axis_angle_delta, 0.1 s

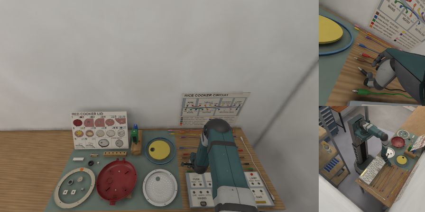R 560 23 30, 6 16 -98, 98 -22 3, 12, tips 18 28 106, 18 66 108, 6 43 74. Base. Camera 24 182 1026, 74 8 -66, 10 -99 0

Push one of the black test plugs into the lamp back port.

position: -0.1 0.6 -0.9; rotation: 0.65 -0.10 -0.75 9.4; thumb: 0.0 0.0 0.0; index: 0.0 0.1 -0.1; middle: 0.0 0.1 0.1
base: 0.0 0.0 0.0
